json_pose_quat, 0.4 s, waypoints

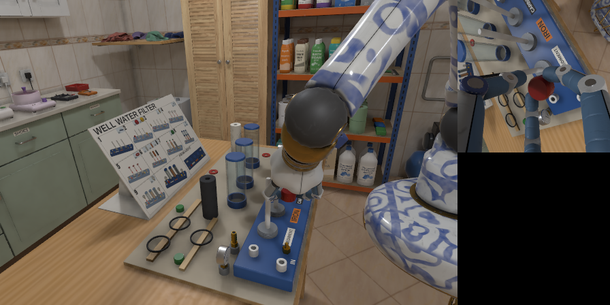R 389 173 999, 21 -58 -79, -29 73 -62, 26, tips 0 -18 144, 21 9 146, -20 9 146. Base. Camera 304 675 1308, 35 -84 -41, -93 -37 -4
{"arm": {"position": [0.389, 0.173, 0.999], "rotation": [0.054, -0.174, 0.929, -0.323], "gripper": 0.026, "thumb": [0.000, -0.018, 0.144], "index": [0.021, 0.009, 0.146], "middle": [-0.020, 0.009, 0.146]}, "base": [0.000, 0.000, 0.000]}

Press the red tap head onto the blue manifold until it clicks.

{"arm": {"position": [0.386, 0.177, 0.911], "rotation": [0.054, -0.170, 0.930, -0.320], "gripper": 0.012, "index": [0.013, 0.008, 0.143], "middle": [-0.013, 0.008, 0.143]}}
